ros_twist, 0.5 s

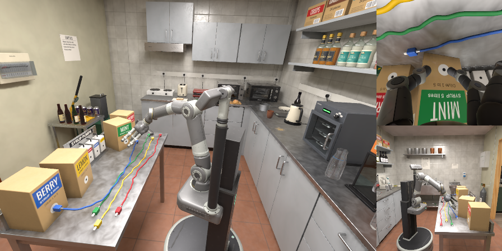R 684 -107 96, 60 12 -79, -15 99 4, 38, tips 0 -32 176, 30 125 157, 0 30 178, -30 125 157. Base. Camera -214 890 736, 37 -85 -37, -91 -41 4

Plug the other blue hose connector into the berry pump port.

twist: {linear: {x: 0.006, y: 0.001, z: -0.017}, angular: {x: 0.00, y: 0.00, z: 0.00}}
gripper: {position: 0.038}
thumb: {thumb_x: 0.000, thumb_y: 0.000, thumb_z: 0.000}
index: {index_x: 0.000, index_y: 0.000, index_z: 0.000}
middle: {middle_x: 0.000, middle_y: 0.000, middle_z: 0.000}
ring: {ring_x: 0.000, ring_y: 0.000, ring_z: 0.000}
cmd_vel: {linear: {x: 0.000, y: 0.000}, angular: {z: 0.000}}
